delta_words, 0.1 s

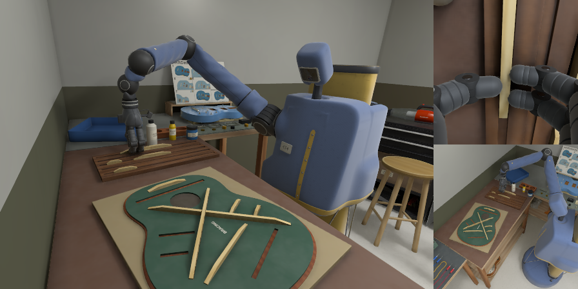R -324 358 921, 1 100 -1, 54 -1 -84, 6, tips 0 -16 157, 15 13 160, -15 13 159. Base. Camera 377, 1 33 94, 100 -3 0

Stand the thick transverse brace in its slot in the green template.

R up 7 near 1 close 6t500508496i500494497m500494497 B500500500
